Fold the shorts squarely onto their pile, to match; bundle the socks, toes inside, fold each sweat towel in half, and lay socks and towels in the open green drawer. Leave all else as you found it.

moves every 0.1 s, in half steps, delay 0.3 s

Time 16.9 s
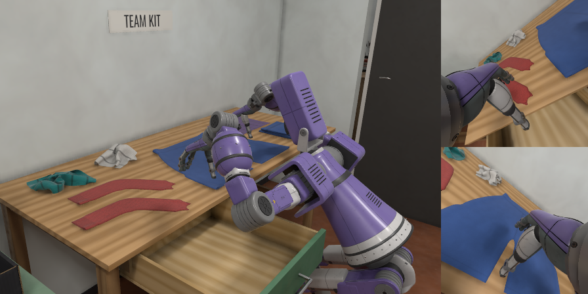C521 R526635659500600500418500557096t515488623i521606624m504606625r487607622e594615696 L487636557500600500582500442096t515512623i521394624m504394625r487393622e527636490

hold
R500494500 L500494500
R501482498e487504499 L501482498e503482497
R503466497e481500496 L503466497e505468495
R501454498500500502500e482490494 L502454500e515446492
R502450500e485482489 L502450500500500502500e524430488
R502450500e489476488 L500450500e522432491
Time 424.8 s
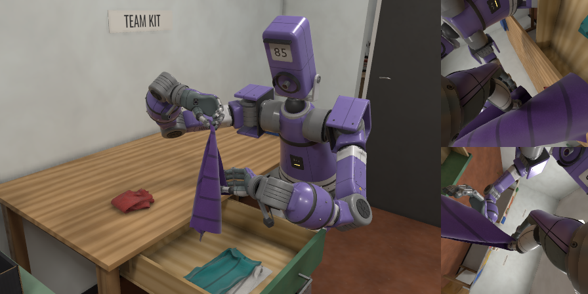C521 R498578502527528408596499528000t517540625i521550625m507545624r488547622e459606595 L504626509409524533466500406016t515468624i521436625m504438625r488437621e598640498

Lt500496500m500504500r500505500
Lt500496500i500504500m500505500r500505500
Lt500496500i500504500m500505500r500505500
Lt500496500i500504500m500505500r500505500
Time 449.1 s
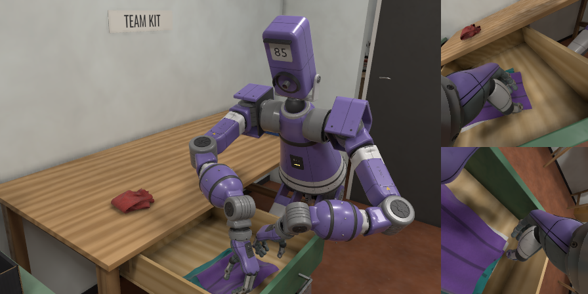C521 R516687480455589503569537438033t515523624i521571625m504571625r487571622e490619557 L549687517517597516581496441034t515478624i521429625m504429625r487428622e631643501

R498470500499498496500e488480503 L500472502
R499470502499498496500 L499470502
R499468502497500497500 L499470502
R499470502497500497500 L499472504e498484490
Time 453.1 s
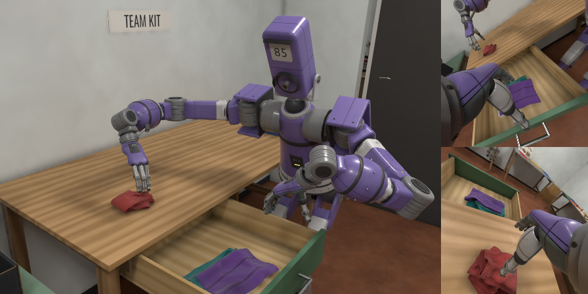C521 R433649560501600499549498413096t515488623i521606624m504606626r487606622e459604641 L556645505510599504581495441096t515512623i521396625m504394626r487394621e636624493

hold
hold
hold
hold
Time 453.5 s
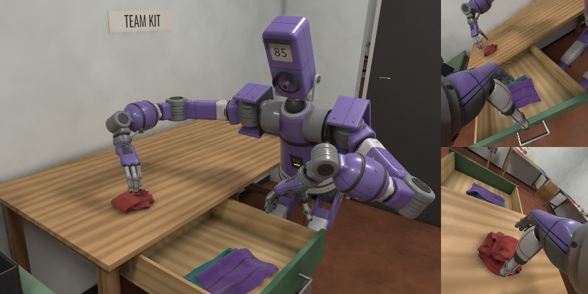C521 R428652566501600498547498412096t515488623i521606624m504606626r487606622e459605643 L556644504510599504581495441096t515512623i521396625m504394626r487394621e636623493

Rt500499500i500501500
Rt500495498i500507497m500503498r500501499
Rt500487493i500513493m500511493r500507496
Rt500482488i500523485m500515490r500514492
Rt500482487i500521485m500520486r501516490
Rt501488490i500512490r500516488
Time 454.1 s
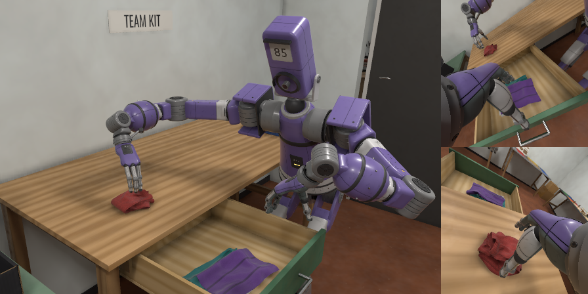C521 R428652566501600499547498412096t515482620i521610622m504610623r487608620e459605642 L556644504510599504581494441096t515512623i521396625m504394626r487394621e636623493

Ri500504495m500509493r500510492
Rt498498498m500503497r500507494
Rt498500499
R500504500t500504504i500493506m500494505r500494505
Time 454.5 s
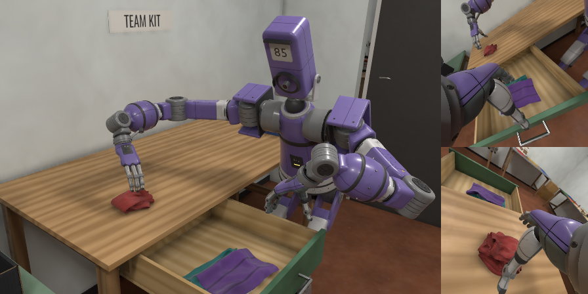C521 R428652566501600499547498412096t515465608i521630609m504629610r488626609e459605642 L556644504510599504581494441096t515512623i521396625m504394626r487394621e636623493

R500510500t501510508i500490508m500489509r500488509
R502518500t501508507i500497501m500499500r500493505
R502528500t500509505i500494502m500498500r500495503
R504534499t500498499i500496503m500496503r500498502
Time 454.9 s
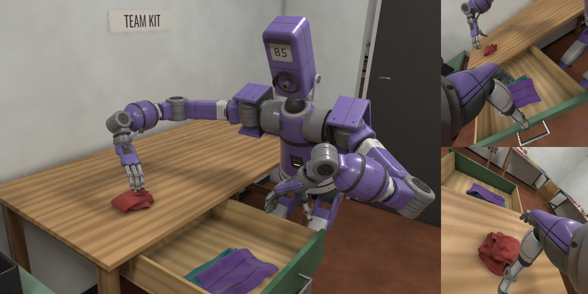C521 R428653566501600499547498412096t515468611i521624613m504625613r488624610e459605642 L556644504510599504581494441096t515512623i521396625m504394626r487394621e636623493

R502536500t500499500i500498503m500496504
R502536500t500499500i500498503m500496504
R502536500t500502501i500498501m500497502
R502536500t500504502i500497501m500499500
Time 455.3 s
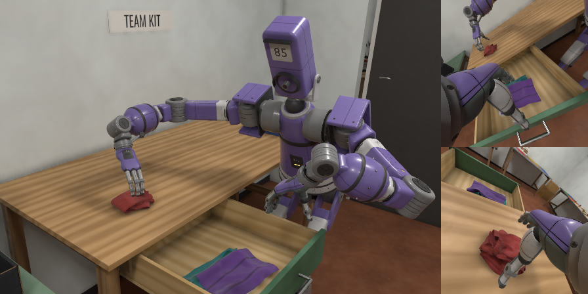C521 R429659565501600499547498412096t515472614i521619616m504621616r488620614e459606642 L556644504510599504581494441096t515512623i521396625m504394626r487394621e636623493

R500536500t500512505i500492503m500496501
R500532500t500502501i500501500m500501500e499500496
R500526500t500506502i500497501m500498501
R500516500t500495498i500504498m500501500
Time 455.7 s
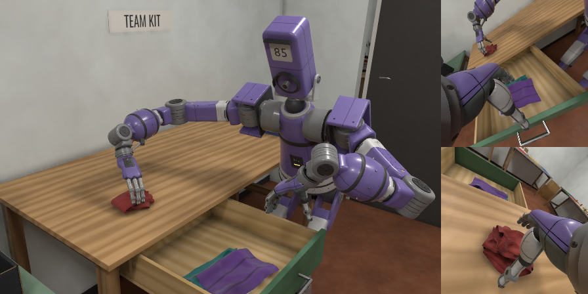C521 R429666565501600499547498412096t515475616i521617617m504619617r488619614e459608642 L556644504510599504581494441096t515512623i521396625m504394626r487394621e636623493

Ri500502499
hold
hold
Rt500503502i500497503m500496503r500495503
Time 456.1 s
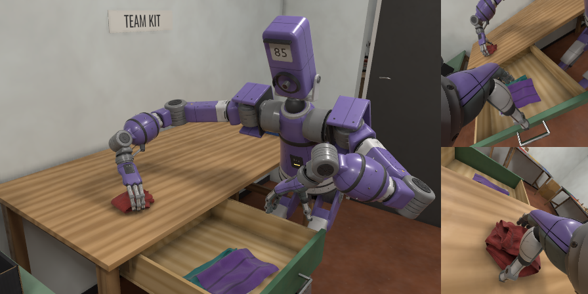C521 R429671565501600499547498412096t515479617i521616617m504618618r488619614e459608641 L556644504510599504581494441096t515512623i521396625m504394626r487394621e636623493

Rt500510506i500491506m500491506r500489506
Rt500512506i500487507m500488507r500488507
Rt500509505i500485506m500488505r500489504
Rt500508503i500487503m500488502r500489502
Rt500510502m500489500r500489500
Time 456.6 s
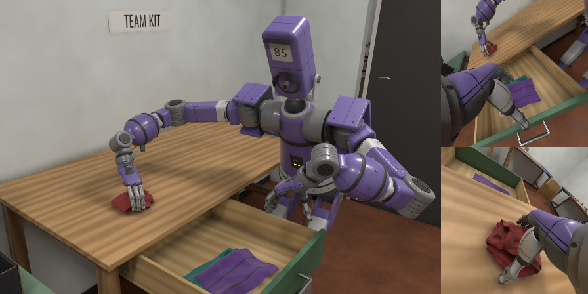C521 R429671565501600499547498412096t515482620i521612621m504612622r488612619e459608641 L556644504510599504581494441096t515512623i521396625m504394626r487394621e636623493

Rt500510501i500491500m500488500r500487500
Rt500506500i500489500m500488500r500488500
R500502500t500508500i500489500m500488500r500487500
Rt500512500i500489500m500488500r500488500
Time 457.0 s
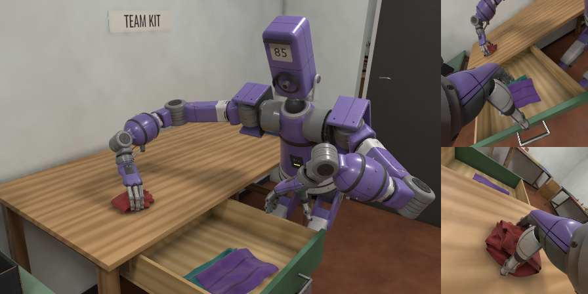C521 R429671565501600498547498412088t515494624i521596625m504597625r488597621e459608641 L556644504510599504581494441096t515512623i521396625m504394626r487394621e636623493

Rt500513500i500489500m500488500r500489500
Rt500513500i500495500m500495500r500495500
Rt501513500i500495500m500495500r500496500
Rt501503501i500498500m500499500r500495500
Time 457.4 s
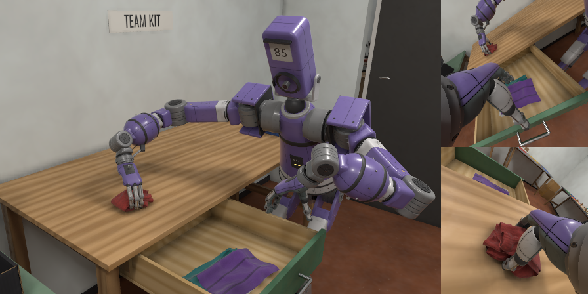C521 R429671565501600499547498412065t514503624i521582626m504583625r488581621e459608641 L556644504510599504581495441096t515512623i521396625m504394626r487394621e636623493

Rt501507500i500494499m500497499r500494500
Rt501512499i500492499m500495499r500494500
R500502500t501514499i500492499
Rt501513499i500493499m500495500r500496500
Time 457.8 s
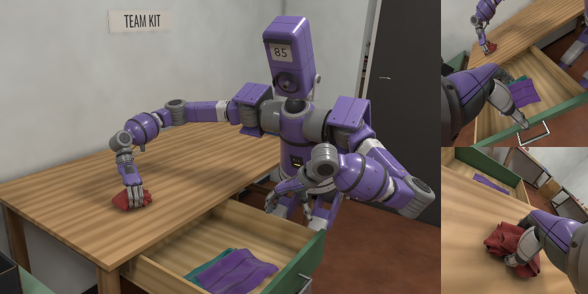C521 R429671565501600499547499412052t515510625i521577626m504577625r488575622e459608641 L556644504510599504581494441096t515512623i521396625m504394626r487394621e636623493

Rt501509499i500494499m500495500r500495500
Rt500504499i500496500m500495500r500494500
Rt500501500r500494500
R500502498t500499501r500495500
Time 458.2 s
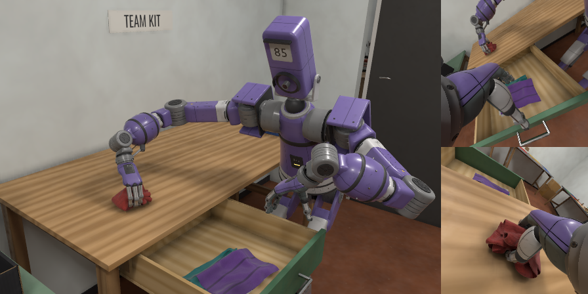C521 R429671565501600499547499412031t516523624i521567624m504571624r488569622e459608641 L556644504510599504581494441096t515512623i521396625m504394626r487394621e636623493

Rm500498501
Rr500497500
Rt499498501i500500501r500497500
Rt499498500i500499501m500498500r500497500
